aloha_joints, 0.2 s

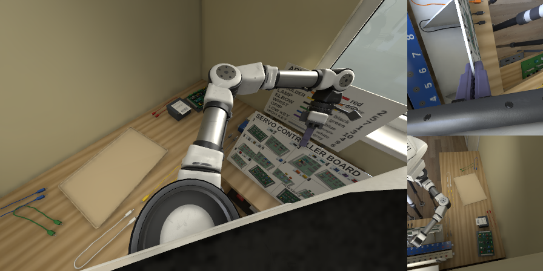R joints 21 101 95 83 48 97 41, 406 -456 251, -46 29 -84, -44 75 50, 3. Torso joints 688. Base. Head -15 55. Camera 240 -19 688, 56 -15 -82, -26 -97 0
[0.373, 1.758, 1.653, 1.443, 0.831, 1.698, 0.718, 0.02, 0.688, 0.000, 0.000, 0.000, -0.262, 0.959]

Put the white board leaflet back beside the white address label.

[0.372, 1.767, 1.643, 1.441, 0.823, 1.708, 0.716, 0.00, 0.688, 0.000, 0.000, 0.000, -0.262, 0.958]
